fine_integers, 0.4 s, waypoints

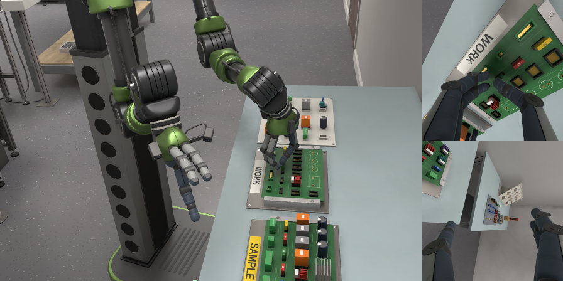R 459 -582 257, 67 -62 -41, 30 -28 91, 126, tips 0 -75 146, 12 74 147, -12 74 147. L 492 -169 56, -4 -13 -99, 62 77 -13, 7, tips 0 10 143, 12 -14 146, -12 -14 146. Base. Camera 775 -1138 787, -37 75 -54, 91 40 -8
45887,-58211,25748,18636,8076,5261,12610,0,-7486,14559,1152,7368,14672,-1151,7368,14672,49235,-16874,5626,10343,29477,-2174,654,0,977,14290,1152,-1412,14604,-1151,-1361,14626,0,0,0

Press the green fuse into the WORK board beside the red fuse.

45953,-58235,25721,18644,8081,5257,12610,0,-7483,14560,1152,7360,14675,-1152,7360,14675,49493,-16481,4561,10339,29517,-2159,1623,0,1973,14744,1152,-1412,14704,-1152,-1329,14624,1,-2,1
